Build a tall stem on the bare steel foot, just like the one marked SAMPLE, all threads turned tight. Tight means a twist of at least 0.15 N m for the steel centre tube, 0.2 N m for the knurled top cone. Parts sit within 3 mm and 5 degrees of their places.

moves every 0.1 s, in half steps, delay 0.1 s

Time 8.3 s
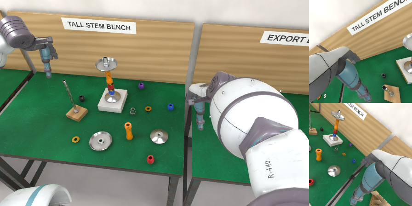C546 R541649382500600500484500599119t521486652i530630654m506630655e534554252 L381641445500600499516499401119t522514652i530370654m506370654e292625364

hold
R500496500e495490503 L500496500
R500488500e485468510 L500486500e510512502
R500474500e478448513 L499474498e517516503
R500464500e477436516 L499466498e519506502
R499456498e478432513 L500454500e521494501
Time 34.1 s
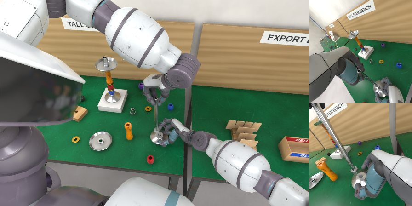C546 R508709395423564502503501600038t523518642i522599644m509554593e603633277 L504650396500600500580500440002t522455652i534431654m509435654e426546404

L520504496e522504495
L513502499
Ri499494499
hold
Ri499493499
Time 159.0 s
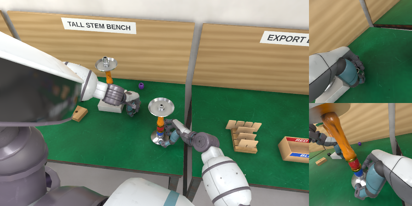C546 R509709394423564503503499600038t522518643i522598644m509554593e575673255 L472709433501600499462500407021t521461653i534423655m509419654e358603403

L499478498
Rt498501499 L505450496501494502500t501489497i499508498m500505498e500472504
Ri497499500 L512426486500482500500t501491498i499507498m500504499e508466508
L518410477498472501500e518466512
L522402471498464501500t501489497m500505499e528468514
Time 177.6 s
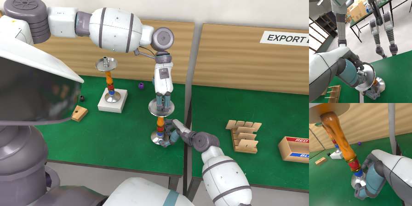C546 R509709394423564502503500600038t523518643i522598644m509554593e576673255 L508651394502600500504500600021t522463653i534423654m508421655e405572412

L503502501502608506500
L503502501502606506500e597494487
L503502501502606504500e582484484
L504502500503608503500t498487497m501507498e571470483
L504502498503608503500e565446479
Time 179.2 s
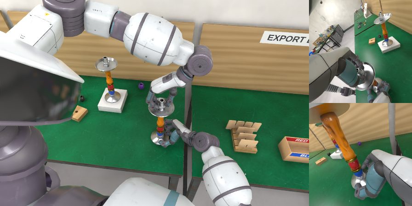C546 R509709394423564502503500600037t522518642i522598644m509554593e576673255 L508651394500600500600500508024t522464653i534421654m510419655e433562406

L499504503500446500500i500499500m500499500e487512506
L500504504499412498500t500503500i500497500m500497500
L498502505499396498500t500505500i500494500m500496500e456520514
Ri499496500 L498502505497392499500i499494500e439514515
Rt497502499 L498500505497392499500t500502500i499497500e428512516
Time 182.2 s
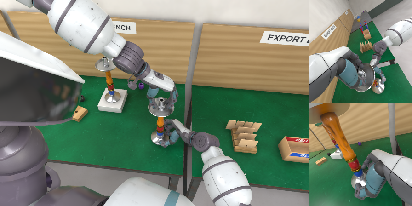C546 R509709394423564502503500600037t523518642i522598644m509554593e576673256 L508651393500600499402500483034t522469654i534415655m509416654e391528399

L502502504500490500500
L502502504500490500500
L501502502500488500500
L501502502500484500500
L501504502500462500500e493536514
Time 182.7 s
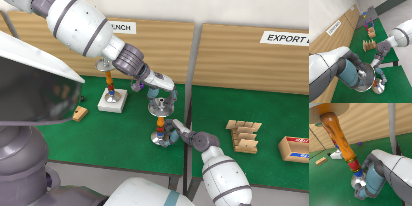C546 R509709394423564502503500600038t523518643i522598644m509554593e576673256 L508651393500600500405500470034t522469654i534415655m509416654e386535402

L503502501500436500500
L503502501500420500500
L503502503500414500500
L505502502500408500500
Ri498497500 L504502500501404502500e603508506
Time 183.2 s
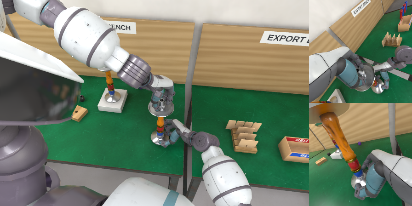C546 R509709394423564502503500600038t523518643i522598644m509554593e576673256 L508651393501600499448500414034t522469654i534415655m509416654e395546407

L504502500501400502500e617498500
L504502500502398504500
Rt496503499 L503506501500396504500e612518493
Re495502498 L503502503499394503500e605504485
L502502504499392503500e591512485
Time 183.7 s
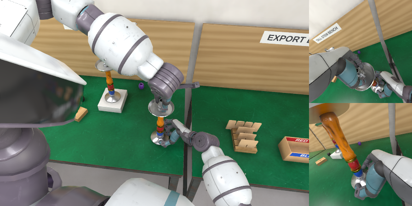C546 R509709394423564502503500600037t523518642i522598644m509554593e576673256 L508651393502600499540499408034t522469654i534415655m509416654e422549406

L502498504500396504500
L500508500500428504500
hold
L501502502499494503500
hold
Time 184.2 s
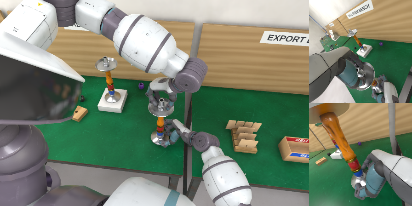C546 R509709394423564502503500600037t523518642i522598644m509554593e575673255 L508651394500600501581500441034t522469654i534415655m509416654e431553405

hold
Lt500498500i500501500
L502502504500502500500t500495500i500504500m500504500
Lt500494500i500505500
L501502502500502500500t500495500i500505500m500504500
Rt496502500 Lt500495500i500505500m500499500
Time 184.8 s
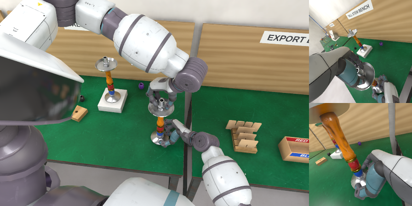C546 R509709394423564502503500600037t523519642i522598644m509554593e575673255 L508651394500600500580500440025t522464654i534420655m509418654e431553405

L501502502500502500500t499500500i500505500
L501502502500504500500t500497499i500501500m500502500
L501502502498506501500t500493498i499502499m500504499
L501502502498510501500
L501502502500520500500t500492498i499503499e495486498
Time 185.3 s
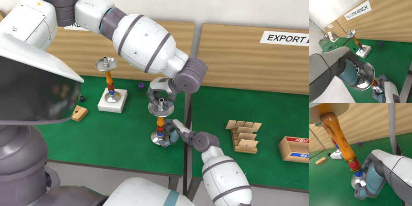C546 R509709394423564502503500600037t523518643i522598644m509554593e575673256 L508651394500600500577500436022t522462653i533421655m509419654e431553405

L501502502500554500500m500504499
L500502500500588500500t500492498i500504499e450470504
Re497500499 L498500501502604499500t500491498i500505499m500505499e428466505
L498500501501606497500t500490497e414470507
Ri498497500 L501500502499606498500t500489497i499505498m500506498
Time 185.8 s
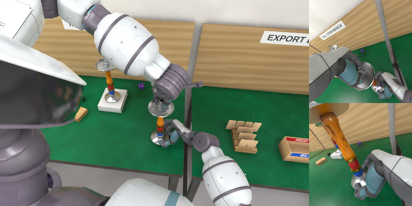C546 R509709394423564502503500600037t523518643i522597644m509554593e576673256 L508651393500600500512500401021t522462653i534422655m509419655e417545405

L498502501499604498500e391492505
L499502503499600498500i499504499
Rt496502499 L499500503499596498500e393498498
L499500503499590498500e410494493
L499500503499586498500
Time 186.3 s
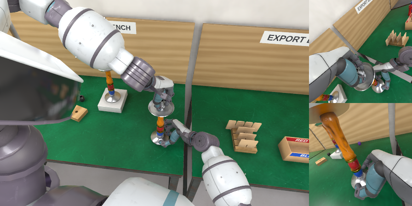C546 R509709394423564502503500600037t523518642i522598644m509554593e576673255 L508651393499600501429500429021t522462653i534422654m509420654e392542406

L502500504497582499500e451476486
L501502502497578497500e482450479
L502500504497560497500
L503500503499536498500
L503500503500524500500
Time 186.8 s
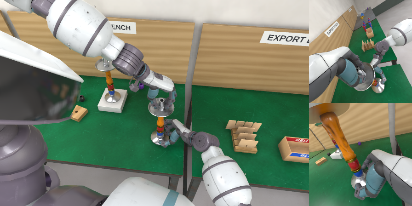C546 R509709394423564502503500600037t523518642i522598644m509554593e576673255 L508651393500600501402500482021t522462653i534423654m509420654e388532401

Rt496502500 L502500504498520501500
L503500503498520501500
Ri498498500 L503500503500520500500e533462481
L503500503500520500500
L503500503500520500500
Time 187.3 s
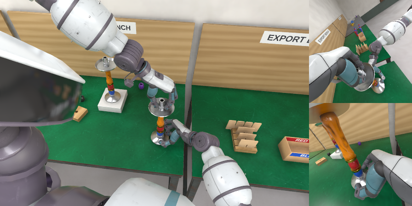C546 R509709394423564502503500600037t523518642i522598644m509554593e576673256 L508651393500600501400500499021t522463653i533423654m509420654e396522397

L502502506500524500500
L501502506498534501500
L500502504498542501500
L500502504497546499500e462612529
L502502504500556500500
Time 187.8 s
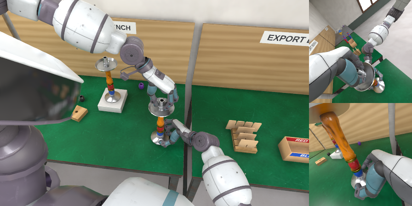C546 R509709394423564502503500600037t523518642i523598644m509554593e576673256 L507651393500600500406500534021t523462653i534423654m509420654e381550407

L502502504500568500500
L502502506498580501500e535584520
L502502506499590503500
Ri498498501 L503504503499596503500e584548514
L503504503500602504500t498488497
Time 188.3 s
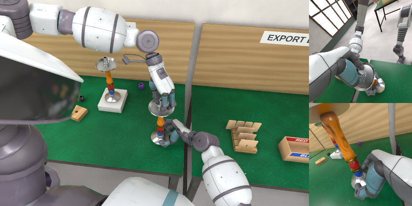C546 R509709394423564502503500600037t523518642i523598644m509554593e576673256 L507651394501600500455500589021t523462653i534422654m509420654e391570412

L503502503502606504500e608518504
L503502503502606504500e610506498
L503502501502606504500e608498493
Rt495502500 L503504501502608506500e604496488
L503502501502608506500e595476483
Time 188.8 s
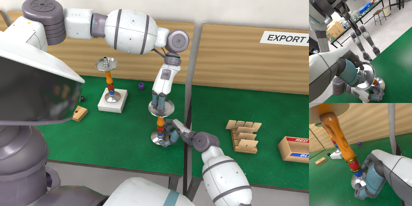C546 R509709394423564502503500600037t523518643i522597644m509554593e576672256 L508651394502600500549499587021t523462653i534422654m509420654e417572411

L503502501504608505500e582468482
L503502501503608503500e563472484
L502502499503606503500e548478486
L502502499503586503500
L500502500503546503500
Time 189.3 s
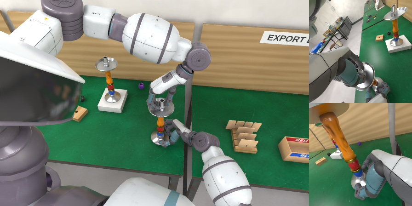C546 R509709394423564502503500600037t522518643i522597644m509554593e576672256 L508651394501600499599499512021t523462653i534422654m509420654e431566407

hold
Rt496503499i498499500
Lt497489497
L501502502t498494498i500502499m500503499
Lt500499500i500501500m500501500
L499502503500494500500t500501500i500499500m500499500
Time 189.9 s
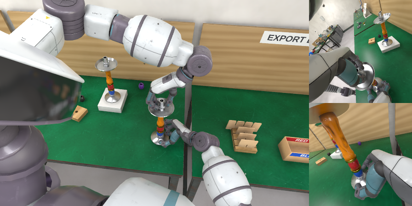C546 R509709394423564502503500600037t522518642i522598644m509554593e576672256 L509651394500600500600500506021t522462653i534422654m509419654e432565407

L499502503500488500500e498498501
L499502503500468500500t500501500i500499500m500499500
L499502503500432500500t500501500i500499500m500499500e485516506
L498502505500404500500t500504500i499496500m500496500
L499502507500394500500t499505500i499495500e449522513
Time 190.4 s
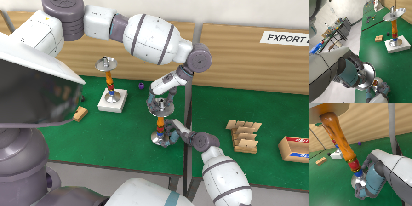C546 R509709394423564502503500600037t522519642i522598644m509554593e576673256 L508651394500600501591499541026t523465654i534419655m509418654e428568408

L498504505497392499500m500498500e435516515
L497500503497392499500t499502500i500498500
L497502503497392499500e406512514
L497502503497394497500e397500509
Rt496502499 L497502503498394496500i500501500
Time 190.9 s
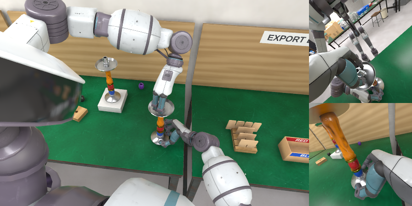C546 R509709394423564502503500600037t522519642i522598644m509554593e576673255 L508651394499600501515499599034t522469654i533415655m509415654e408570412

L497500503498394496500e386488499
L496500502498396496500e395474493
Rt496502500 L499500503498400496500e409454487
L500500500498408496500
L500498500498418496500e450430480
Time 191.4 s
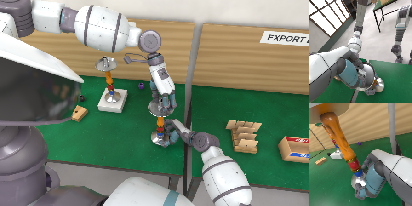C546 R509709394423564502503500600037t522518642i522598644m509554593e576672255 L508652394498600501428498569034t522469654i533416655m509415654e384560409

L500502500498428496500e482408477
L502500499500442496500
L502500499501456497500
L502500499500464500500
L502502499500466500500
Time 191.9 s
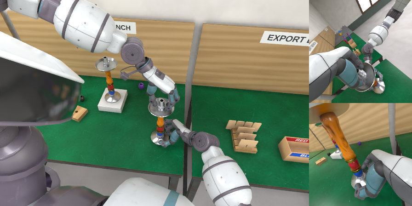C546 R509709394423564502503500600037t522518642i522598644m509554593e576673256 L508651393500600500402500519034t522469654i533416655m509415654e387536402

L501502502500468500500e588372442
Ri498499501 L499500503500476500500e564416457
L500500500500482500500e524468481
L498504501500484500500
L499502503500484500500
